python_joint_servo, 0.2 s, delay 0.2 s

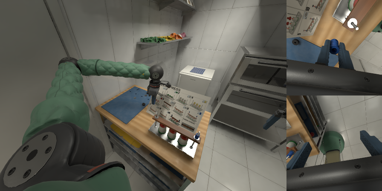R joints 92 53 -81 118 -84 99 -114, 670 -213 1200, 0 0 -100, 0 -100 0, 110. L joints 108 74 -106 131 -87 87 -11, 569 362 1127, 1 1 -100, -92 -38 -1, 19. Torso joints 763. Base. Head 42 34. Camera 128 61 1540, 61 55 -57, 67 -74 0
right.servo_j([1.612, 0.921, -1.416, 2.064, -1.463, 1.721, -1.987])
right.gripper.move(0.110)
left.servo_j([1.882, 1.290, -1.855, 2.284, -1.513, 1.526, -0.199])
left.gripper.move(0.019)
torso.move(0.763)
base.move(0.000, 0.000, 0.000)
head.move(0.733, 0.597)

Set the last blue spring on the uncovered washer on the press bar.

right.servo_j([1.613, 0.920, -1.416, 2.065, -1.463, 1.721, -1.986])
left.servo_j([1.886, 1.227, -1.810, 2.360, -1.465, 1.537, -0.062])
left.gripper.move(0.015)
